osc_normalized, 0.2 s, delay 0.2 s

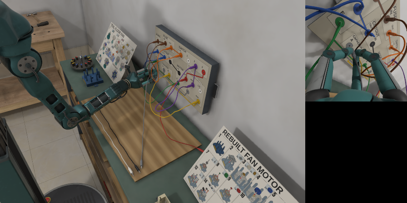R 666 126 1066, 96 -13 25, -24 -86 46, 5, tips 0 -19 152, 5 3 153, -7 4 154. Base. Camera 121 -834 1766, 38 67 -63, 88 -48 2

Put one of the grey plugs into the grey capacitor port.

[0.026, 0.002, -0.003, -0.003, 0.044, -0.042, 0.96, 0.000, 0.000, 0.000, 0.000, 0.000, 0.000, 0.000, 0.000, 0.000, 0.000, 0.000, 0.000]
